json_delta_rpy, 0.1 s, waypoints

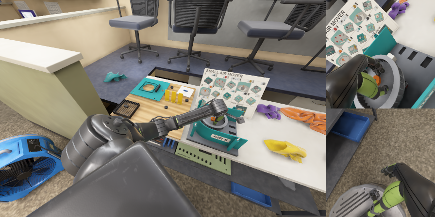R 141 -260 500, 16 70 -69, 54 -65 -53, 96, tips 15 -12 123, 21 106 124, 4 106 125, -13 107 122, -28 104 102. L 592 170 871, 2 0 -100, -99 -15 -2, 32, tips 15 -23 125, 24 -71 125, 6 -70 125, -10 -40 66, -21 -39 59. Base. Head 50 47. Camera 72 61 1424, 44 53 -73, 77 -64 0

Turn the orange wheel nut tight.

{"right": {"position": {"x": -0.2, "y": 0.4, "z": 0.2}, "rotation": {"roll": -0.1, "pitch": -0.1, "yaw": 0.0}, "thumb": {"thumb_x": -0.1, "thumb_y": 0.1, "thumb_z": 0.0}, "index": {"index_x": 0.0, "index_y": -0.1, "index_z": 0.0}, "middle": {"middle_x": 0.0, "middle_y": -0.1, "middle_z": 0.0}, "ring": {"ring_x": 0.0, "ring_y": -0.1, "ring_z": 0.0}, "little": {"little_x": 0.0, "little_y": -0.1, "little_z": 0.1}}, "left": {"position": {"x": 12.8, "y": 15.4, "z": 0.0}, "rotation": {"roll": 0.0, "pitch": 0.0, "yaw": 0.1}, "thumb": {"thumb_x": -0.1, "thumb_y": 0.2, "thumb_z": -0.7}, "index": {"index_x": 0.4, "index_y": -0.2, "index_z": 0.3}, "middle": {"middle_x": -0.3, "middle_y": 1.5, "middle_z": -0.4}, "ring": {"ring_x": -0.1, "ring_y": 0.0, "ring_z": -0.8}, "little": {"little_x": 0.3, "little_y": 0.0, "little_z": 0.1}}, "base": {"forward": 0.1, "left": -0.1, "turn_left": 0.0}, "head": {"pan": -0.6, "tilt": -0.1}}
